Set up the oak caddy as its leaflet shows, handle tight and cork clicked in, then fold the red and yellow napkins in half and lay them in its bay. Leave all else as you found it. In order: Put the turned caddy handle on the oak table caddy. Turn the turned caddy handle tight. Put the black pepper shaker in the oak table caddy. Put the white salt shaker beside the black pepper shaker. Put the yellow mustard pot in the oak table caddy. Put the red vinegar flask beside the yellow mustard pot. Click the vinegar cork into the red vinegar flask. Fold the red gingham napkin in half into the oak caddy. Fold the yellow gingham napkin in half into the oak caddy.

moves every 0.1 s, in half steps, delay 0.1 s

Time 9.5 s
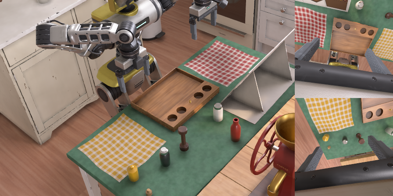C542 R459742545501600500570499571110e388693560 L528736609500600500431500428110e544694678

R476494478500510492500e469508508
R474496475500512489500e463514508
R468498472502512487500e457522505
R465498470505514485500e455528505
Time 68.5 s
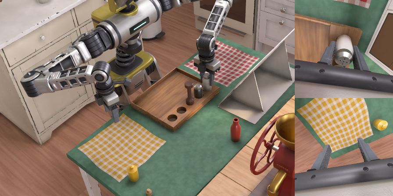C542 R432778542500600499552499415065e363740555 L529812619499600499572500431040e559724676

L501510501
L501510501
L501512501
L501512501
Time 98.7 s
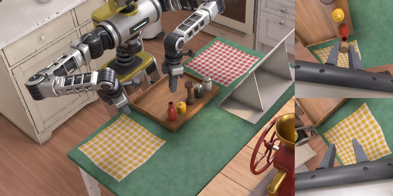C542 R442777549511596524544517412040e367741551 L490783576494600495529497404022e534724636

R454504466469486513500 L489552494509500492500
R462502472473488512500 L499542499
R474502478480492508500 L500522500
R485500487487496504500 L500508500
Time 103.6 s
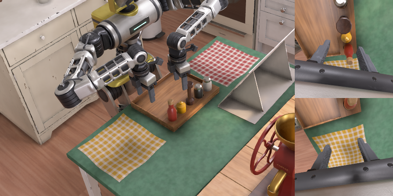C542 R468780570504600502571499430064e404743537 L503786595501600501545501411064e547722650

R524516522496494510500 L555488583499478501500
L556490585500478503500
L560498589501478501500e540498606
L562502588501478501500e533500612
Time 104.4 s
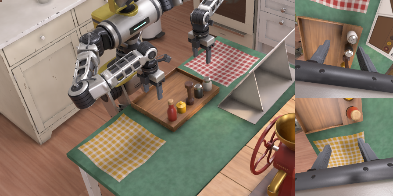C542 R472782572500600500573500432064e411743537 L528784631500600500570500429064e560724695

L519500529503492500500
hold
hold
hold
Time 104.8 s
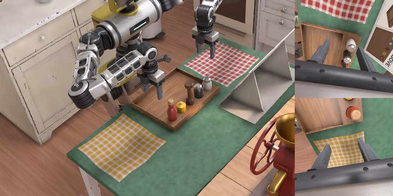C542 R471782572500600500573500432064e411743537 L530784634499600501573501431064e560725699

B496500504
B485500517
B470499535
R498498504 B456498550
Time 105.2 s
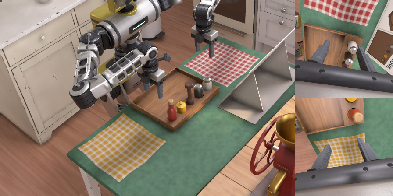C542 R472782578499600500576501435064e413743540 L527784642499600501576501435064e554724709

B447497560
R500500503 L500500503 B443497565
B445497563
R500500500 B452497555
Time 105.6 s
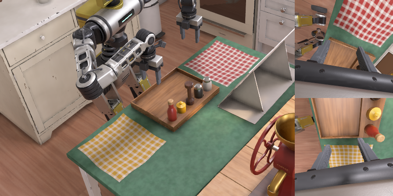C542 R468782601499600500587500451064e418743552 L510784675499600501587501451064e524725745

B464498542
B479499526
R503502496 L503502496
R503502496 L502502495
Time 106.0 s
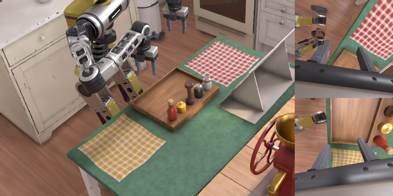C542 R465782610500600500591500459064e419743557 L500784688500600500591501458064e508725759

hold
L500500500
hold
hold
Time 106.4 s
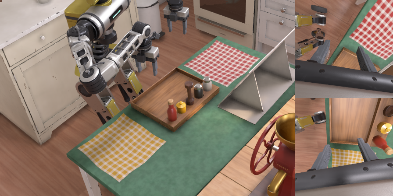C542 R465782609500600500591500458064e419743557 L501784686499600501591501458064e509725758

hold
hold
R523512516500504500500 L526510503500504500500
R548524531500508500500 L553524504500508500500
R568536545500512500500 L577536508500512500500
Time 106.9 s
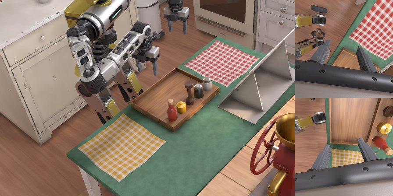C542 R468784611500600500590500457064e425745559 L504786687499600501590501456064e509727759

R578542554500514500500 L588540509500514500500
R584544558500514500500 L593540509500514500500
R587544558499514498500 L595542509499514498500
R585544559499514498500 L595542509499514498500e507512488
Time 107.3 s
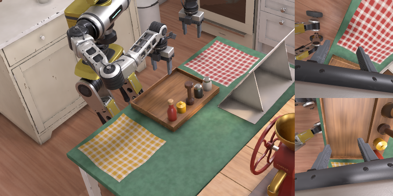C542 R485793623499600500585501448064e442749570 L523794689499600501585501448064e510732758

R584546558501514497500 L595542509499514498500
R586546557501516497500 L595540509499516498500
R586544557499516498500 L595542509499516498500
R585544559499514498500 L595540509499514498500
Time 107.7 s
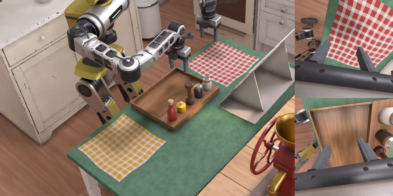C542 R504803635499600500579501438064e456753586 L544804691499600501579501438064e513736753

R585544558501514497500 L594540507499514498500
R586544557501514497500 L594540507499514498500
R584544556501514497500 L591540506499514498500
R569536547499512498500 L578534505499512498500
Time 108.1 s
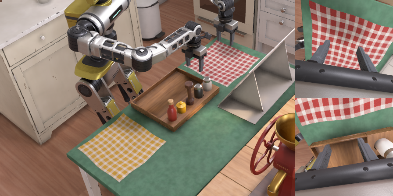C542 R522812648499600500572501431064e466756607 L564813693499600500572501431064e516742742

R551526533499510498500 L556524502499510498500
R530514517 L530510499
R511504506 L510504498
hold
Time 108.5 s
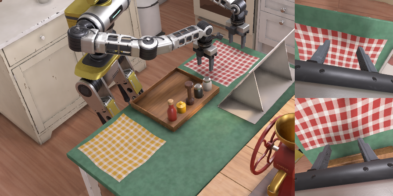C542 R531817654499600500568500426064e468756620 L574817694500600500568500427064e517746734

hold
hold
hold
L502498499
hold
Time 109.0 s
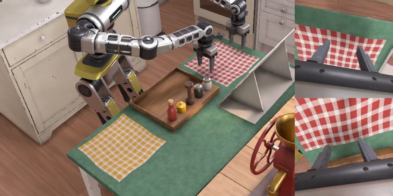C542 R531817654500600500568500427064e468756619 L574817694500600500568500427064e517746735

hold
hold
R503520501500498500500 L499518503500498500500
R503538501500496500500 L496538506500496500500
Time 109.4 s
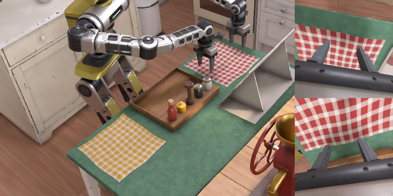C542 R531818654500600500568500427064e468757620 L574818694500600500568500427064e517747734

R503546501500496500500 L495548509500496500500
R504542500500496500500 L497542508500496500500
R503534501 L498532505
R501522502 L501522502
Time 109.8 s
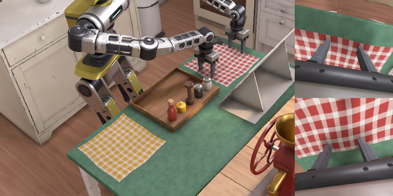C542 R532827654500600500570500429064e468760624 L573827695500600500570500429064e516751734

R500510500
hold
hold
R501508502500500500490 L499506498500500500490
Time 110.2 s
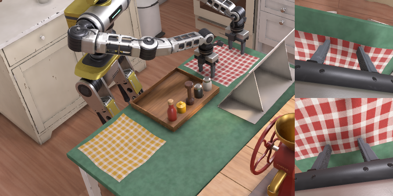C542 R532828654500600500570500429064e467761625 L573828695500600500570500429064e516751734

R501508502500500500490 L499506498500500500490
R504508503502500499490 L499506498500500500490
R504508503502500499490 L498506496500500500490
R504508503500500500490 L498506496500500500490
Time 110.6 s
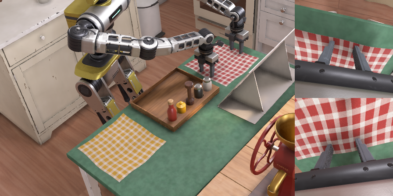C542 R532828654500600500570500429054e467761625 L573828695501600500570500429045e516751734

R504508503500500500490 L496506497499500503490
R504508503500500500490 L496506497499502503490
R504508505502500499490 L497506495500502500490
R504508503502500499490 L498506496500500500490
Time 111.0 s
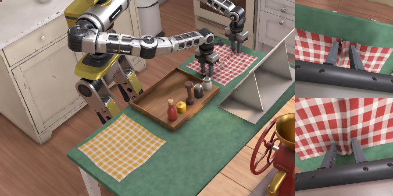C542 R532828655500600500570500429035e468760627 L573828695501600500570500429026e516751734

R504508503502500499490 L496506497498500501490
R504508503500500500490 L496508497499500503492
R502508504500500500490 L498508496501500502492
R501508502502500499492
